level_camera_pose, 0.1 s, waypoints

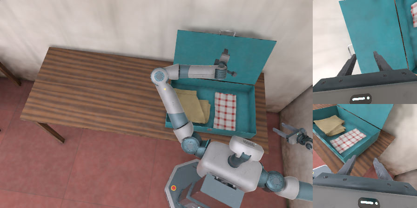R 881 1580 561, -35 66 67, 89 1 46, 69. L 445 1252 933, 31 51 81, -21 86 -46, 69. Base. Camera 2601, 1 91 42, 100 -1 0
R720895390465566567589501546069 L611813483531551581479586454069 B500500500

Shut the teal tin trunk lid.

R722896389461562568587500550069 L611810484530548583484588455069
